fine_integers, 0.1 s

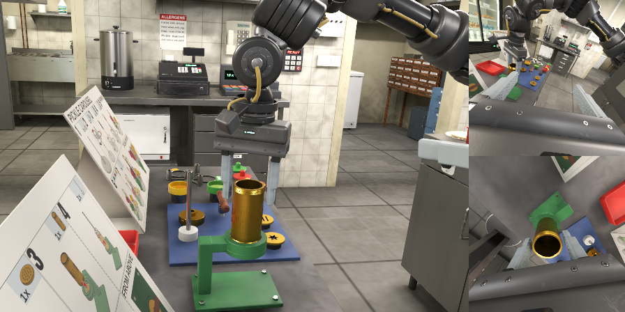R 612 -155 185, 0 -1 -100, 84 -55 0, 61. L 447 83 329, 7 -99 -15, -99 -8 8, 110. Camera 836 415 431, -31 -90 -29, -95 31 5
61178,-15540,18477,27580,14934,-41,6071,44664,8342,32920,14127,-12076,11286,11000

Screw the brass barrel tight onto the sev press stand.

61210,-15526,18447,22196,22233,-22,6070,44679,8356,32925,14126,-12079,11287,11000
